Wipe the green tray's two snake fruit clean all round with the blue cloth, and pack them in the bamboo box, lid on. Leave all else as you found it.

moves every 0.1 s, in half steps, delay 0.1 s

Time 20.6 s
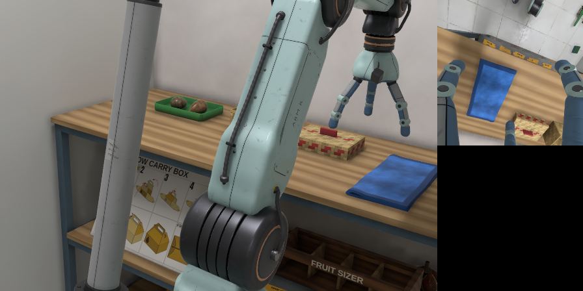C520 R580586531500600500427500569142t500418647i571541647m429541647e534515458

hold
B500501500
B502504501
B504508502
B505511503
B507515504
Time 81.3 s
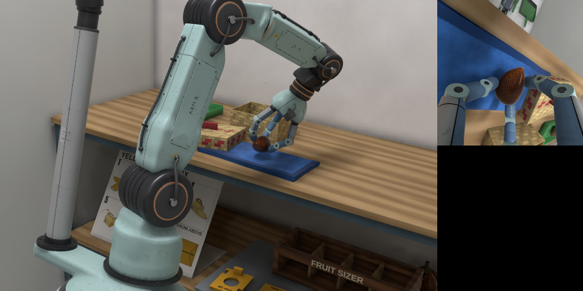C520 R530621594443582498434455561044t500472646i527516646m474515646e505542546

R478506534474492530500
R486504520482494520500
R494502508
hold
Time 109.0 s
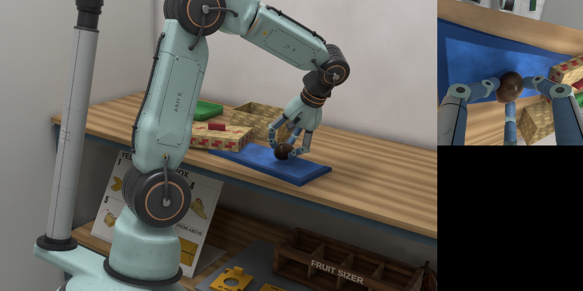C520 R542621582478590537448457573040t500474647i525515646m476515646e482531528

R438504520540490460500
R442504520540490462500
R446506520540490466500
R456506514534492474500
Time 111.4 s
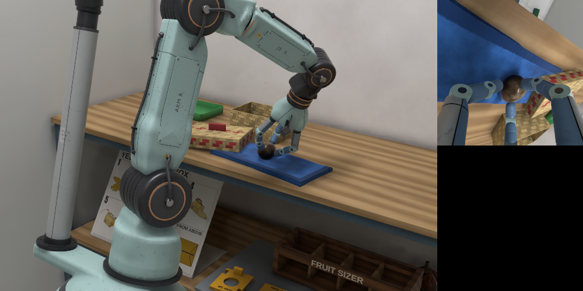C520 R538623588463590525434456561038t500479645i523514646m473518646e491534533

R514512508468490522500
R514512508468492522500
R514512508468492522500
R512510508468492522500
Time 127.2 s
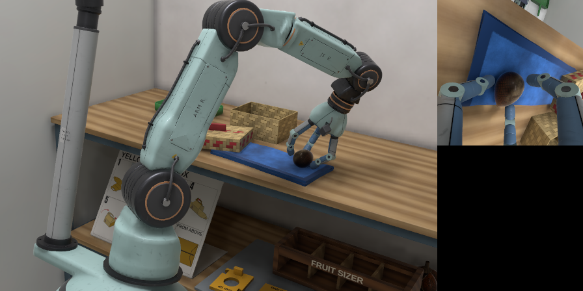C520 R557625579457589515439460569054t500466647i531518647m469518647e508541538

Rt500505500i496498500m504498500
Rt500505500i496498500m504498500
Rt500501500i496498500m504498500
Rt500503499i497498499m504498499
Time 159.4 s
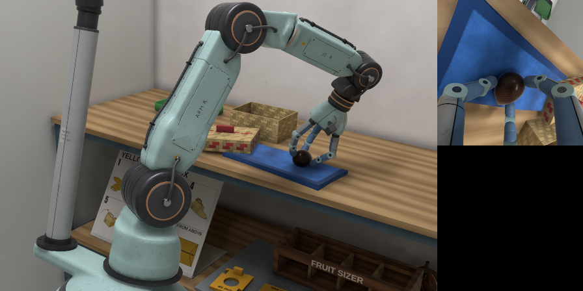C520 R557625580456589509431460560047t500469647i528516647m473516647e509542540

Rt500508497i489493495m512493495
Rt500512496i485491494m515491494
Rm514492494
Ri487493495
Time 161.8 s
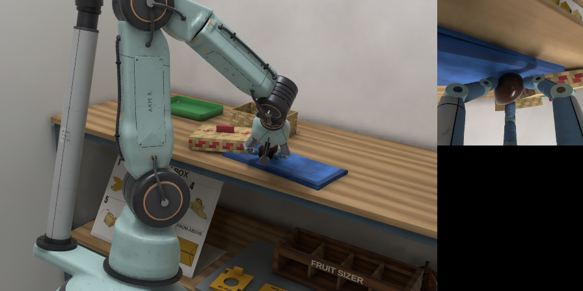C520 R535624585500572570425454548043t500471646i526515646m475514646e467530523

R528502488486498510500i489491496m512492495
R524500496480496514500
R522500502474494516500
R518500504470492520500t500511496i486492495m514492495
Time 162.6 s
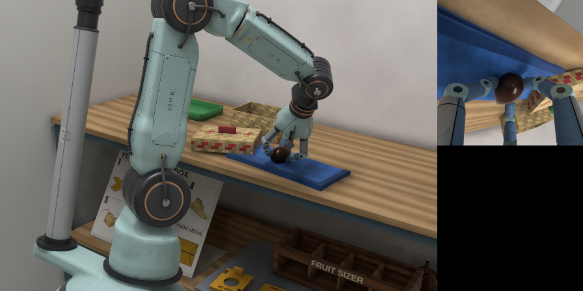C520 R543625584476589540431456557042t500471646i525516646m475514646e487532530

R516502508472490522500
R516502508472490522500
R514502508470492522500
R514502508472492522500
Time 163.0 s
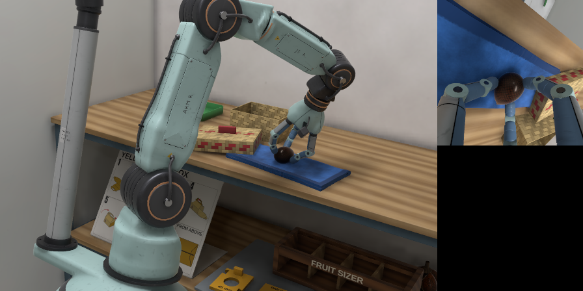C520 R547625585459590517434458563042t500471646i525516646m475514646e502538538

R514502508472492522500
R514502508472492522500
R514502508472492522500
R516502506472492520500
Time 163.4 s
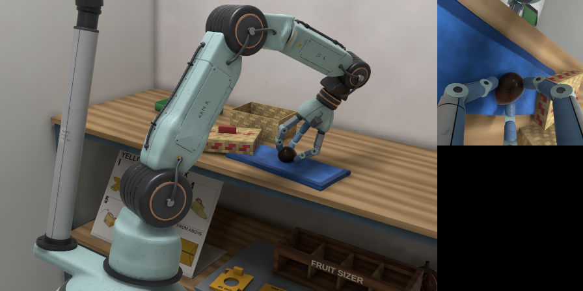C520 R549625586445583495437462568042t500471646i525516646m475514646e515548547

R518502500476492506500
R518500492478492490500
R516498488482492480500
R516500486484490474500
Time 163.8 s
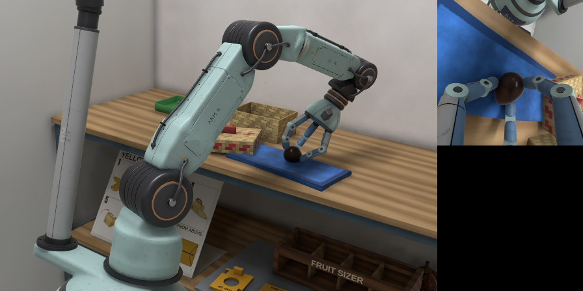C520 R553625585446581477433475570042t500471646i526516646m476515646e518552551

R512500488488490468500
R506498490490492464500
R504500490490492466500
R506500490490492464500
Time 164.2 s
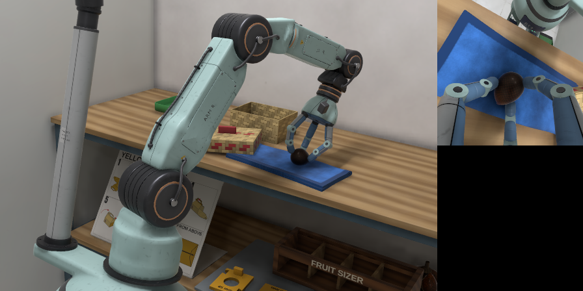C520 R556625582468589466425499567042t500471646i526515646m476515646e510546549

R504500492490492464500
R502500492490492464500
R504502490488492464500
R506502490488492464500
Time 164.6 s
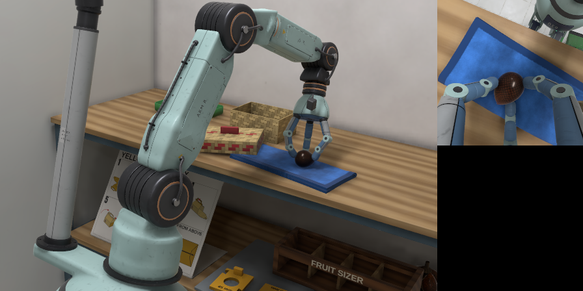C520 R558625580495591458425524561042t500471646i526515646m476515646e502541547

R506502490490492466500
R504502490490492466500
R504504490488492464500m513491494
R504504490488492466500
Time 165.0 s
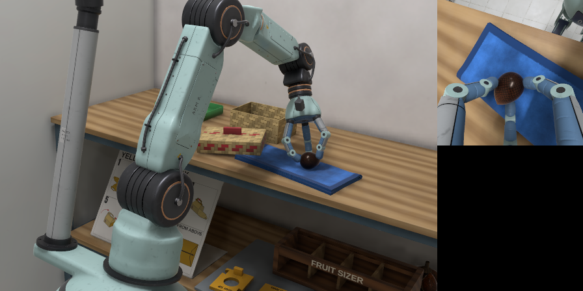C520 R560625577522585452431548554042t500471646i526515646m476514646e496538544

R506504490488492466500
R506506488488492466500
R506508490488492466500
R506506490488492466500
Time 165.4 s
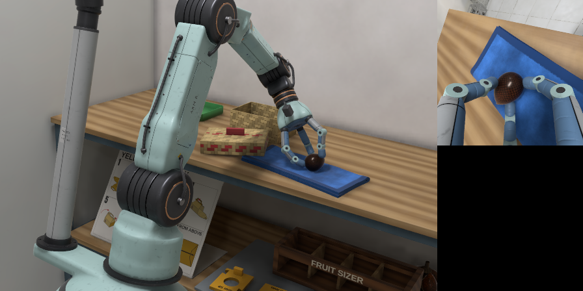C520 R562625575546571447444570545042t500471646i525515646m475514646e493538544

R506506490490494470500
R506506490492494476500
R504504496496496486500
hold
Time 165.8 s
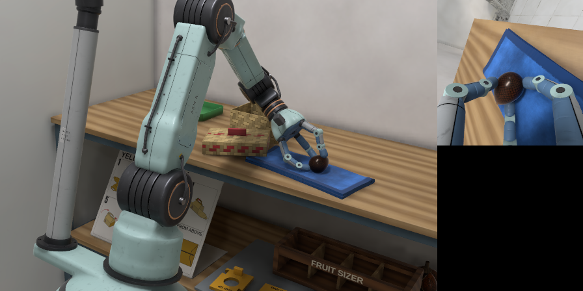C520 R563626573562556445457583537042t500470646i525515646m475514646e493538546

R500502498
hold
R500496502
R496474512506502508500
R492448526512502514500
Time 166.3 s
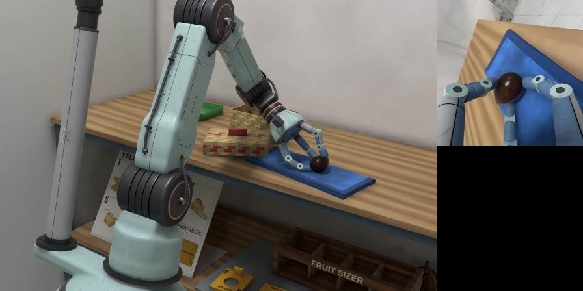C520 R563625574562557446457582537042t500470646i525515646m475513646e492538544

R488428538514504516500
R482422548514506516500
R478428560518510518500
R476444570520512518500
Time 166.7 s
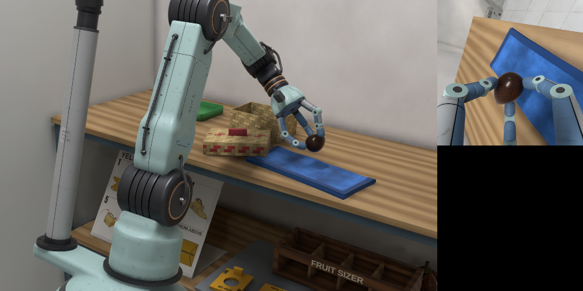C520 R560610583552570450449572548042t500470646i525515646m475513646e491536541

R473462580522514518500
R471478582522516520500
R471490580524514520500
R471496582524514518500
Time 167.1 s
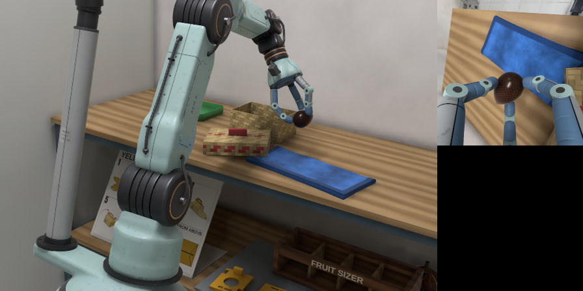C520 R553603600535584459446554564042t500470646i525515646m475513646e494540549

R469500582524516518500
R469502582526516518500
R471500580528514516500
R471500580528514516500
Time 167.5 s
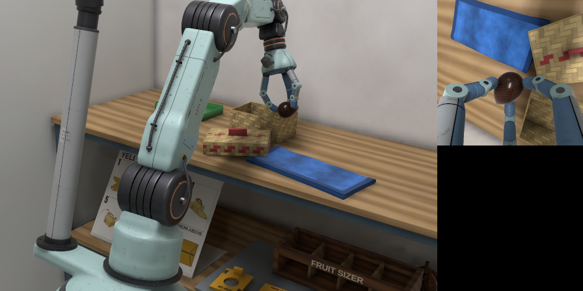C520 R545602619519594472448534579042t500470646i525515646m475513646e497546558

R471502580528516516500
R471502578528516514500
R476500568524512512500
R480500554518510510500
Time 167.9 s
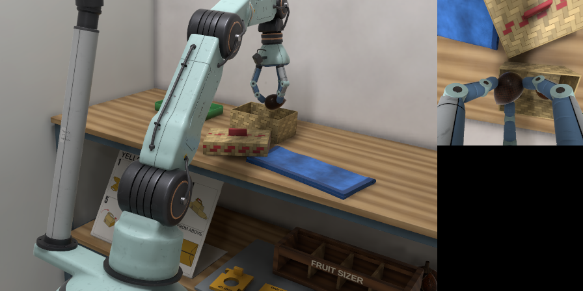C520 R539602636506599491455511588042t500470646i525515646m475513646e499551564

R490500530510506504500
hold
R500500500502500500500
hold
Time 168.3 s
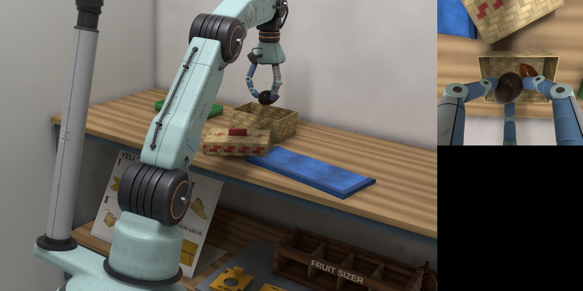C520 R536602642503600497457504590042t500470646i525515646m475513646e500552565

R500504500
R502524498502500500500
R504548498
R504560498502500500500
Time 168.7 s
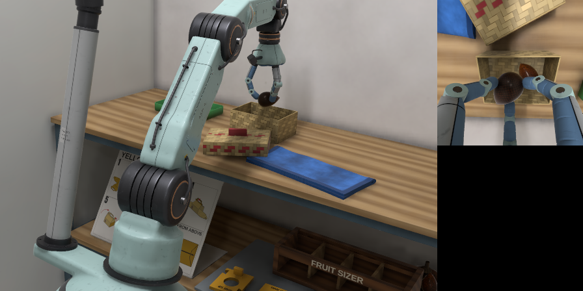C520 R537606642503600498457503590042t500470646i525515646m475513646e500551564

R502560498
R500556498
R500552498
R502540498
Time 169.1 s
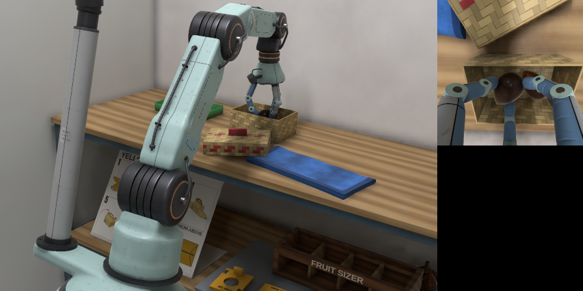C520 R537619641502600498457503590042t500470646i525515646m475513646e500550564

R502526500
R500514500
hold
hold
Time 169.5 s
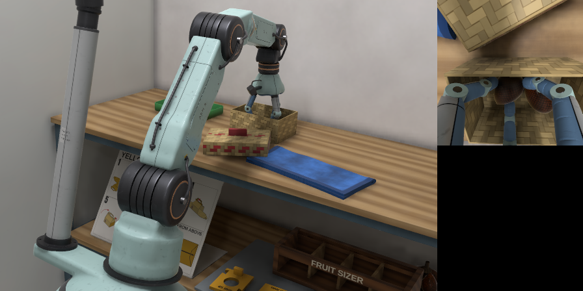C520 R537625641502600498457503590042t500470646i525515646m475513646e500551564

hold
hold
Ri488492495m513493495
R500500500t500505499i494496498m507497498
Rt500499500i501500500m499500500
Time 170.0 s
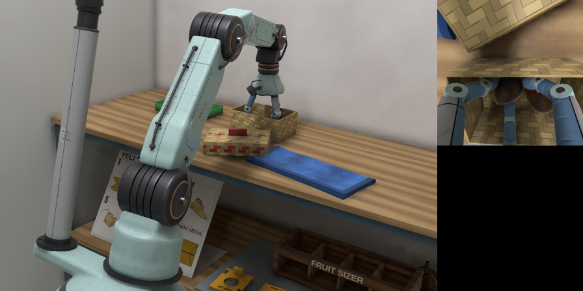C520 R537624641502600498457503590042t500470646i525515646m475514646e500551564

Rt500498500i502501500m498501500
Rt500496500i503502500m497502500
hold
Rt500498500m498501500
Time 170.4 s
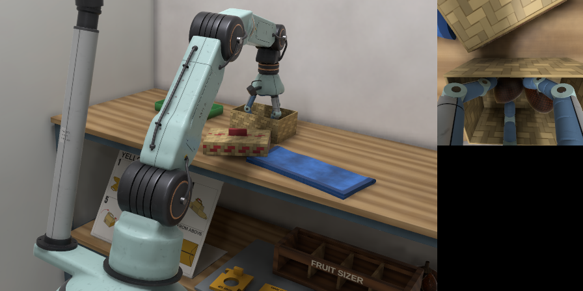C520 R537624641502600498457503590048t500467647i527516646m473515646e500551564

hold
hold
R500480500
R500452502
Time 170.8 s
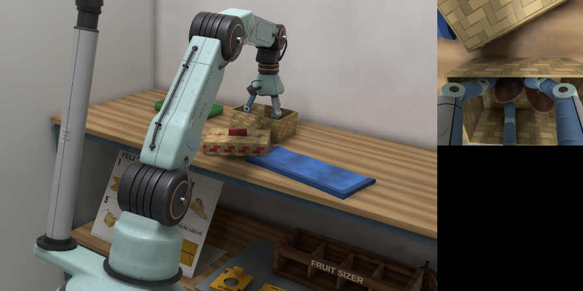C520 R537624641502600498457503590051t500466647i529517646m472516646e500551564

R498428500m499501500
R496418498500502500500i501500500
R486428484500510500500m499501500
R472452462502522500500
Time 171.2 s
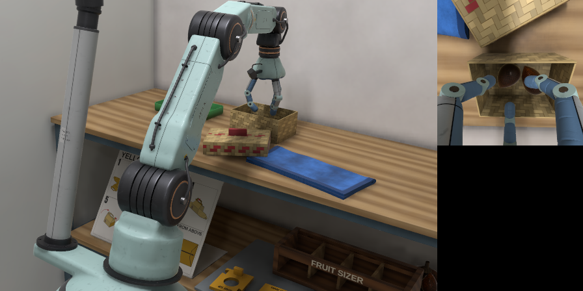C520 R537608641503600499459502591052t500466647i529517646m471516647e499549562

R462476446502530498500
R458492440502532498500
R458502442502534498500
R460504442500534496500
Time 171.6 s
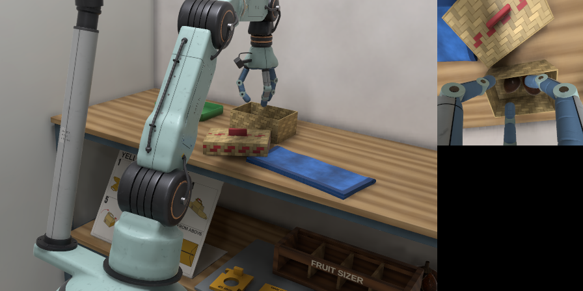C520 R528604629504600500480501598052t500466647i529517646m470517647e492539547

R458502440500534496500
R458502442502534498500
R464502446500530498500
R470502456500524498500
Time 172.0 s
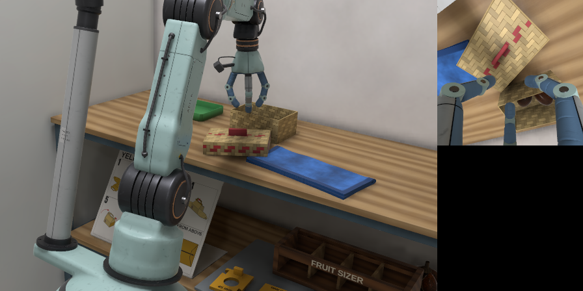C520 R520605616507600500506500600052t500466647i529517646m470517647e486533534

R482502474500516500500
R492500488
hold
hold
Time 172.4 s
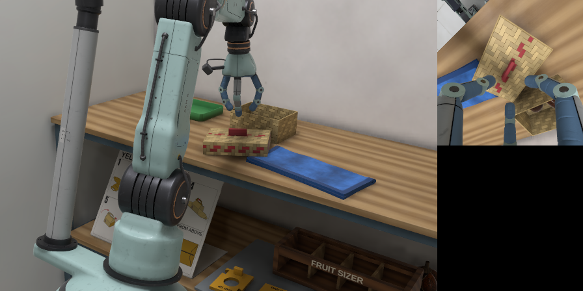C520 R516605611507600499516500599052t500466647i529517646m470517647e484532530

R500504500t500501500m501500500
R500526498498500502500t500505500i496498500m504498500
R500550496496500504500
R500558496498500504500t500505500i496498500m504498500
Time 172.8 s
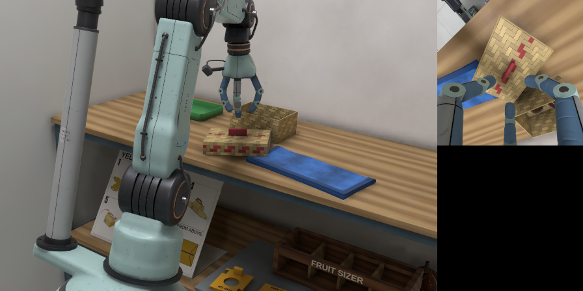C520 R516609611506600498515501599048t500468647i528516646m472516647e485532531

R500552496498500504500t500505500i496498500m504498500
R500542496t500505500i496498500m504498500
R500530500t500505500i496498500m504498500
R498516500t500505500i496498500m504498500
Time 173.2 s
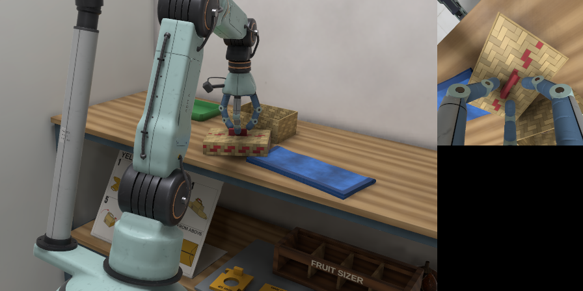C520 R516619610504600497515503599037t500475647i523514646m477514647e486533534

R500504500t500505500i496497500m504497500
Rt500505500m504497500
Rt500505500i496497500m504497500
Rt500505500i496498500m504498500
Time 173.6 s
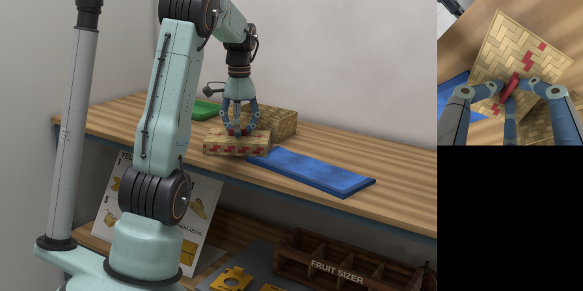C520 R516620610504600497515503599026t500481647i519511646m481511647e486533534

Rt500505500i496498500m504498500
Rt500505500i496498500m504498500
Rt500505500i496498500m504498500
Rt500505500i496498500m504497500
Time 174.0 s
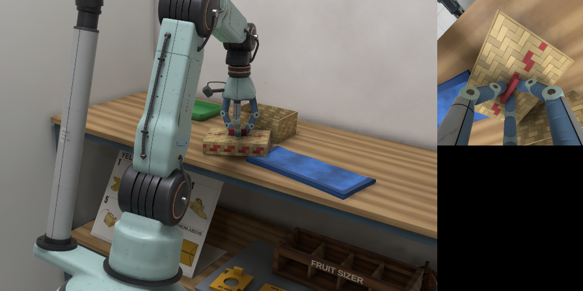C520 R516620610504600497515503599016t500486647i515509646m485509647e486533534

Rt500500499i496497500m505497500
Rt500499499i500499500m505496499
Ri501500500m506496499
Rm505496499
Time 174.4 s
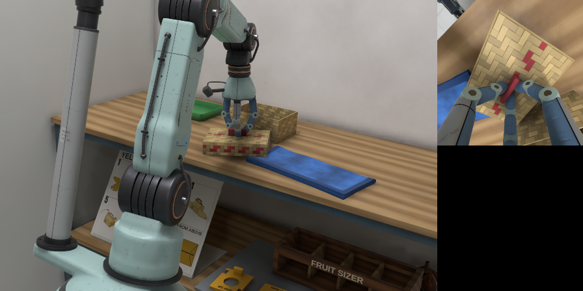C520 R516620610504600497515503599012t500485647i513508647m489507647e486533534

Rm505496500
Rm505496500
Ri499499499m502498499
Rt500507497i491495496m507494495
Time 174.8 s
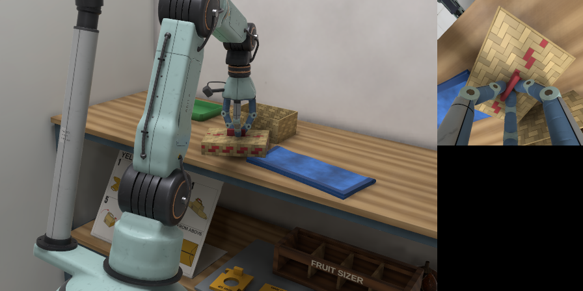C520 R516620610504600497515503599011t500484647i514508647m493505648e486533534

R500498500t500513493i485491491m513491489
R500476500t500517492i482489489m517488487
R500452500502500502500t500516492i487491491m515488488
R500440500504498504500i487492491m514488489
